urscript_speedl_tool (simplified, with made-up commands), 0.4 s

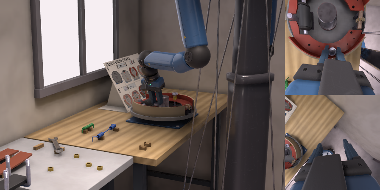R 522 320 2415, -18 91 39, 91 0 42, 69. L 67 519 2080, 21 93 31, 83 0 -56, 26. Base. Camera 1412, 0 23 97, 100 0 0

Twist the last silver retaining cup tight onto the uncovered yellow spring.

right: speedl(in_tool([0.000, 0.000, 0.000, 0.00, 0.00, 0.00]), a=5)
right: rq_move(67)
left: speedl(in_tool([-0.001, 0.001, 0.000, -0.10, -0.01, 0.25]), a=5)
left: rq_move(253)
set_base([0.000, 0.000, 0.000])
